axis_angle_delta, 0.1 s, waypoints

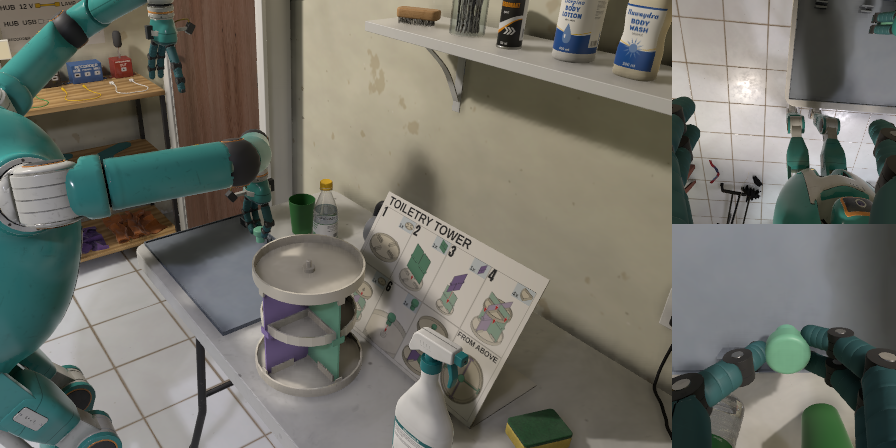R 572 -60 816, 2 -2 -100, 1 100 -2, 23, tips 0 -19 144, 12 20 146, -12 21 147. L 473 186 1164, 0 0 -100, 0 -100 0, 126, tips 0 75 145, 12 -74 147, -12 -74 147. Base. Camera -109 -1228 1571, 55 69 -48, 79 -61 2

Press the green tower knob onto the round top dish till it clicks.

right position: -0.1 0.0 1.4; rotation: 0.00 0.20 -0.98 0.5; gripper: 0.8; thumb: 0.0 3.2 -1.7; index: 0.0 -2.6 -1.1; middle: 0.0 -2.8 -1.3
left position: 0.0 0.0 0.0; rotation: -0.76 -0.63 -0.19 0.3
base: 0.0 0.0 0.0
